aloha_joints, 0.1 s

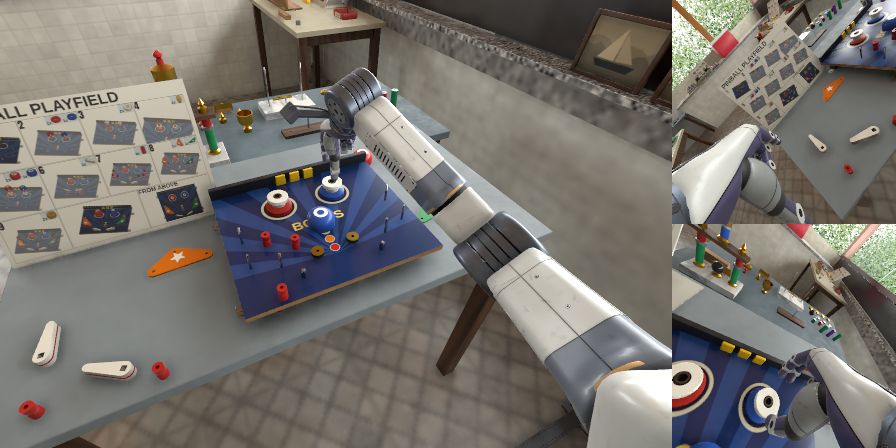R joints 63 16 -39 72 27 -84 32, 732 -141 921, 2 1 -100, 100 -4 2, 54, tips 15 12 125, 24 81 126, 6 82 125, -10 40 66, -21 39 60. L joints -26 67 59 128 82 -91 13, 376 445 1005, 0 0 -100, -99 10 0, 72, tips 15 13 123, 15 -106 124, 6 -43 75, -10 -40 66, -22 -39 59. Torso joints 619. Base. Head -13 44. Camera 129 -15 1335, 70 -16 -69, -22 -98 0
[-0.453, 1.173, 1.025, 2.227, 1.426, -1.580, 0.225, 0.75, 0.015, 0.013, 0.123, 0.015, -0.106, 0.124, 0.006, -0.043, 0.075, -0.010, -0.040, 0.066, -0.022, -0.039, 0.059, 1.101, 0.277, -0.687, 1.250, 0.472, -1.467, 0.566, 0.56, 0.015, 0.012, 0.125, 0.024, 0.081, 0.126, 0.006, 0.082, 0.125, -0.010, 0.040, 0.066, -0.021, 0.039, 0.060, 0.619, 0.000, 0.000, 0.000, -0.221, 0.769]

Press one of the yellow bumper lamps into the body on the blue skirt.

[-0.452, 1.177, 1.024, 2.231, 1.426, -1.581, 0.232, 0.75, 0.015, 0.013, 0.123, 0.015, -0.106, 0.124, 0.006, -0.043, 0.075, -0.010, -0.040, 0.066, -0.021, -0.039, 0.060, 1.100, 0.280, -0.685, 1.252, 0.474, -1.466, 0.565, 0.57, 0.015, 0.012, 0.125, 0.024, 0.081, 0.126, 0.006, 0.082, 0.125, -0.010, 0.040, 0.066, -0.020, 0.039, 0.059, 0.619, 0.006, -0.026, 0.031, -0.221, 0.769]
